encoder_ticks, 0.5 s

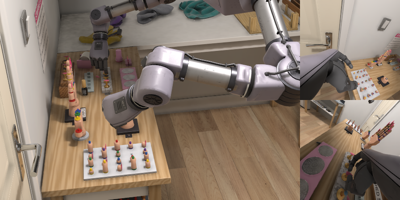R joints -6 50 75 90 -73 -93, 331 -510 43, 0 0 -100, 33 94 0, 3, tips 15 32 108, 22 56 109, 5 45 63, -12 42 56, -28 40 51. L joints 3 58 114 95 -67 23, 440 312 310, -29 -67 -69, -96 25 16, 24, tips 15 -20 125, 23 -73 125, 5 -43 74, -11 -40 66, -27 -38 59. Torso joints 617. Base. Camera 675 1431 949, -24 -85 -47, -96 29 -5
1983,2613,2905,3072,1213,992,3,15,32,108,22,56,109,5,45,63,-12,42,56,-28,40,51,2077,2710,3343,3133,1282,2310,24,15,-20,125,23,-73,125,5,-43,74,-11,-40,66,-27,-38,59,617,0,0,2048

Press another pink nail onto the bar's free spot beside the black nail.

1983,2613,2905,3072,1213,992,11,15,28,109,23,64,109,5,44,74,-12,40,65,-27,38,58,2077,2710,3343,3133,1282,2310,23,14,-19,124,23,-73,125,5,-43,74,-11,-40,66,-27,-38,60,617,0,0,2048
